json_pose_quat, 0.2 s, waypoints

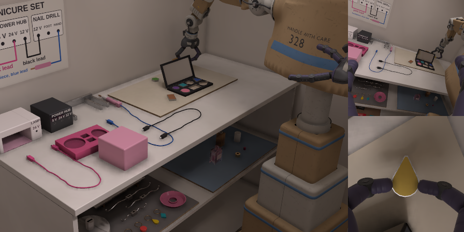R -83 -803 61, -8 -23 -97, -93 37 -1, 29, tips 0 -24 130, 0 22 130. L 341 137 422, 6 -100 -7, -92 -8 38, 126, tips 0 75 146, 0 -74 147. Base. Camera 1426 796 845, -60 -67 -45, -75 66 3
{"right": {"position": [-0.083, -0.803, 0.061], "rotation": [0.100, 0.556, -0.822, 0.072], "gripper": 0.029, "thumb": [0.000, -0.024, 0.130], "index": [0.000, 0.022, 0.130]}, "left": {"position": [0.341, 0.137, 0.422], "rotation": [0.557, 0.620, -0.388, 0.394], "gripper": 0.126, "thumb": [0.000, 0.075, 0.146], "index": [0.000, -0.074, 0.147]}, "base": [0.000, 0.000, 0.000]}

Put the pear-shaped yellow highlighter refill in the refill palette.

{"right": {"position": [-0.097, -0.786, 0.073], "rotation": [0.109, 0.425, -0.897, 0.051], "gripper": 0.015, "thumb": [0.000, -0.022, 0.129], "index": [0.000, 0.017, 0.129]}}
